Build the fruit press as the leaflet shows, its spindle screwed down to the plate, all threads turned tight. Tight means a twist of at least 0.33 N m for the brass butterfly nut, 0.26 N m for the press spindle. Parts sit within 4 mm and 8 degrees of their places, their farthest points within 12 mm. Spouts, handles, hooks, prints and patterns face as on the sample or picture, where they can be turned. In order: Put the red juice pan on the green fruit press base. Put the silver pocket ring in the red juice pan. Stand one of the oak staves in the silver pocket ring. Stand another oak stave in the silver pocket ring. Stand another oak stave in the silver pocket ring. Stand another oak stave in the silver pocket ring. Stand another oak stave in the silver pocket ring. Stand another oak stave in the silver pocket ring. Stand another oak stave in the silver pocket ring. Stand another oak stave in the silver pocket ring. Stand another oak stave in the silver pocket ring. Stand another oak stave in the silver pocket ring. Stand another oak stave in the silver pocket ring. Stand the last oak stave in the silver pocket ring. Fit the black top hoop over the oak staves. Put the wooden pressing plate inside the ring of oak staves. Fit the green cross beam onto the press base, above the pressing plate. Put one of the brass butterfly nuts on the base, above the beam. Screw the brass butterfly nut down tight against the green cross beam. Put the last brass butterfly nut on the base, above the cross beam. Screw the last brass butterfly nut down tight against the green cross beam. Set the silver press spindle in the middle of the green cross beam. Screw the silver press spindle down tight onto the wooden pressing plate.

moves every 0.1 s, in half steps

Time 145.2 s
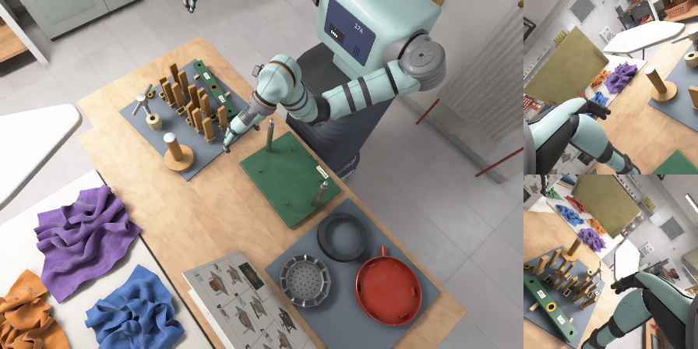C567 R467660450500600500420500440080t513490603i518589604m503590605e488639535 L495679350500600500580500560081t513510603i518411604m503410605e549695382

R504496500 L504496500
R504492500 L504492500e506498483
R504484502e504482502 L504484500e514492460
R504478500e508472503 L504478500e522484443
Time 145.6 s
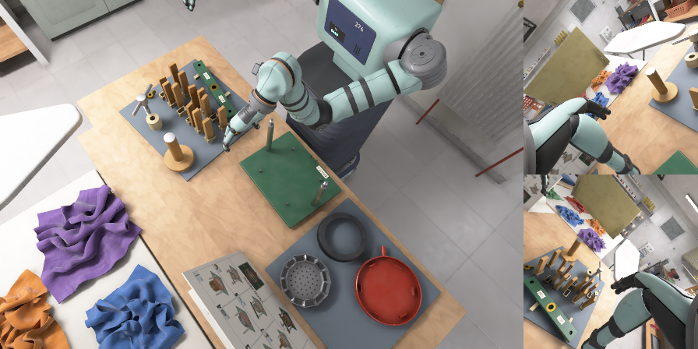C567 R467659450500600500420500440080t513490603i518589604m503590605e489637536 L495677350500600500580500560081t513510603i518411604m503411605e550694379

R504476500e504474502 L506478499e525480441
R504480500e500480500 L506482499e525480451
R504488498e498488498 L502488500e516486468
R502496500 L502496500
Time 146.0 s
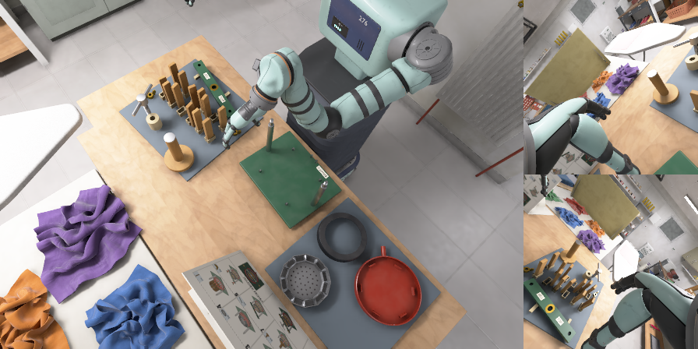C567 R467655450500600500420500440080t513490603i518589604m503590605e490632536 L495674350500600500580500560081t513510603i518411604m503410605e555690369

hold
hold
hold
hold
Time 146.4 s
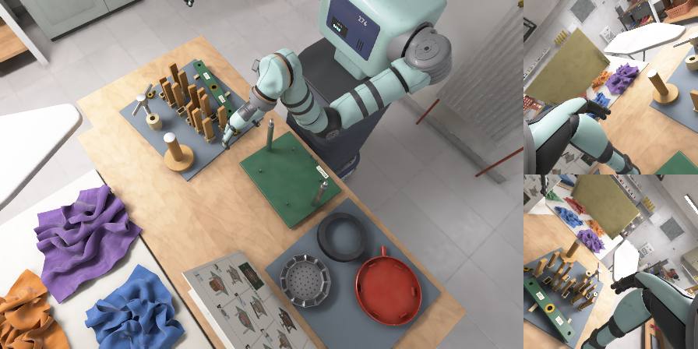C567 R467655450500600500420500440080t513490603i518589604m503590605e490632536 L495674350500600500580500560081t513510603i518411604m503410605e555690369

B500504501
B499516503
B499531506
L513498488 B499543508
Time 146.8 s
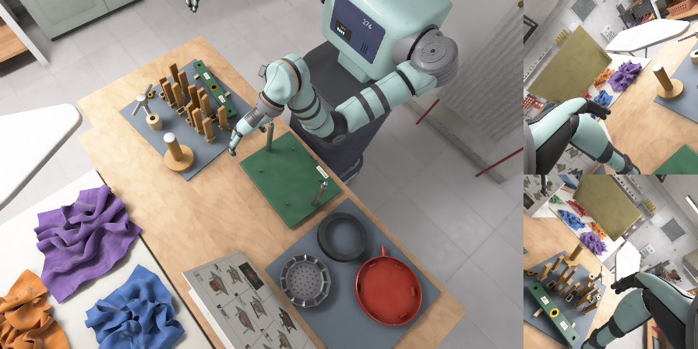C567 R472656443500600499421500439080t513490603i518589604m503590605e493632529 L501674343501600499579500561081t513510603i518411604m503410605e560691363

B498550510
B498551510
B498545509
B499533506
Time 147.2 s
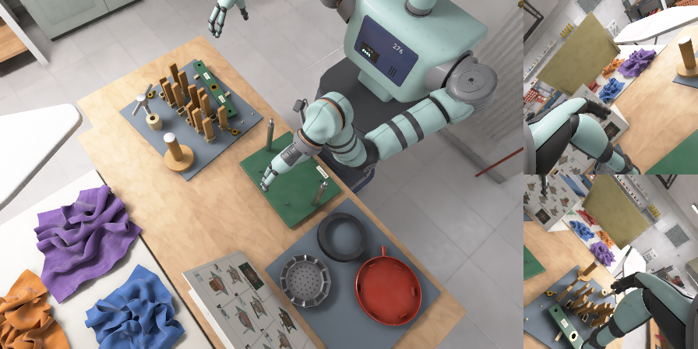C567 R488655420500600501423500437080t513490603i518589604m503590605e505632510 L520675321500600501577500563081t513510603i518411604m503410605e576690346

B499517503
R488504516
hold
hold
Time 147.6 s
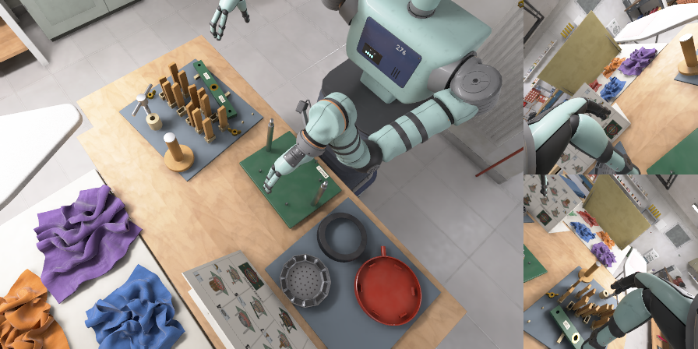C567 R488656420500600500423500437080t513490603i518589604m503590605e508632507 L520674321500600500577500563081t513510603i518411604m503410605e579690343

hold
hold
hold
hold
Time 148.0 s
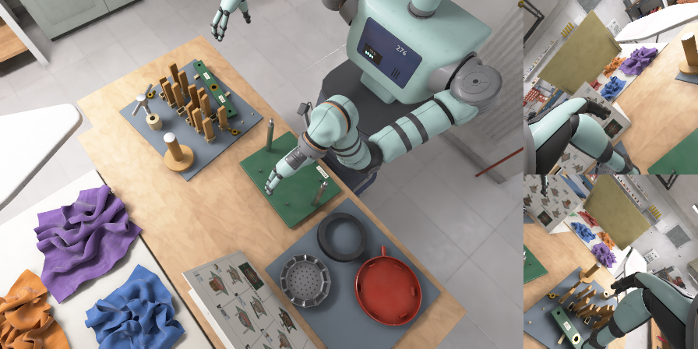C567 R489655419500600500423500436080t513490603i518589604m503590605e507632506 L521674320500600500577500564081t513510603i518411604m503411605e579690343

hold
hold
hold
hold
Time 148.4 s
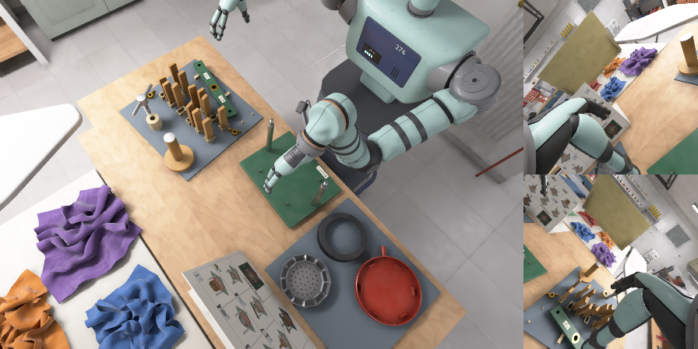C567 R488656420500600500423500436080t513490603i518589604m503590605e507632507 L520674321500600500577500563081t513510603i518411604m503411605e579690343

Li501500500
Lm501500500
Li502500500m502500500
hold
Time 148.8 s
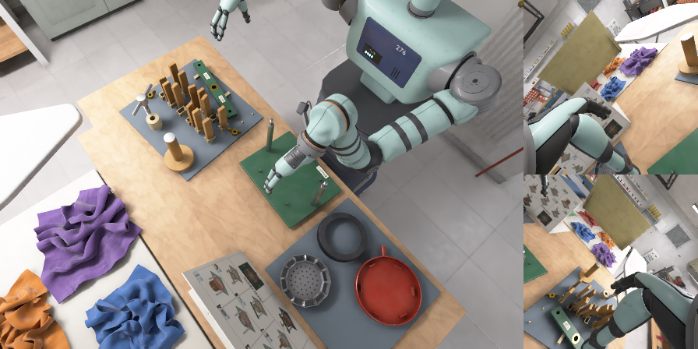C567 R488655420500600500423500436080t513490603i518589604m503590605e507632507 L520674320500600500577500563081t513510603i519411604m505411605e579690343

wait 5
Ri501500500
Rm501500500
Ri502500500m502500500
hold
hold
hold
